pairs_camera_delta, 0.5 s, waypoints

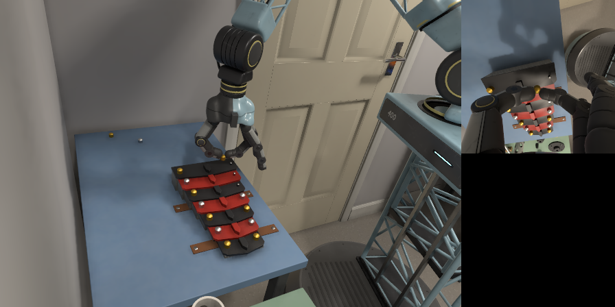R -17 7 851, -12 83 54, 98 2 18, 5, tips 0 -17 159, 30 96 175, 0 12 160, -30 96 176. Camera 555, 11 -83 -54

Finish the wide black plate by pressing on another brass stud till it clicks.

position x=+42 y=+44 z=-35 rotation rx=+1.0 ry=-9.5 rz=-6.8 grip=-5 thumb thumb_x=+0 thumb_y=+7 thumb_z=-4 index index_x=+0 index_y=+0 index_z=+0 middle middle_x=+0 middle_y=-11 middle_z=-6 ring ring_x=+0 ring_y=-1 ring_z=+1
